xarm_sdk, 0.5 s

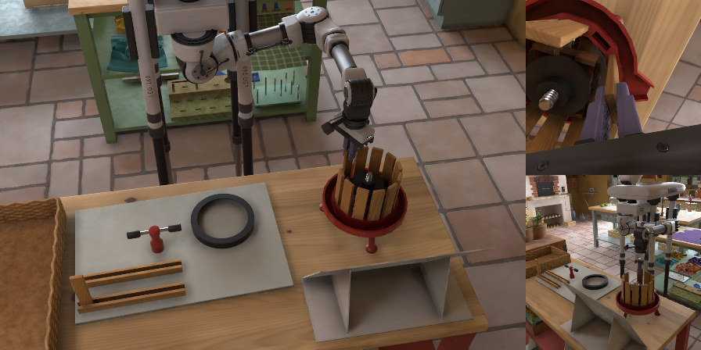R 565 387 213, 1 0 -100, -87 -50 0, 9. Base. Camera 1698 -50 1439, -66 11 -74, 16 99 0
arm.set_servo_cartesian([564.6, 387.4, 212.6, -179.8, -0.3, -59.9])
arm.set_gripper_position(71)
base.move(0.0, 0.0, 0.0)

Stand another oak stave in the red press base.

arm.set_servo_cartesian([564.6, 387.4, 200.0, -179.7, -0.3, -59.9])
arm.set_gripper_position(1)
base.move(-0.1, -0.1, 0.0)
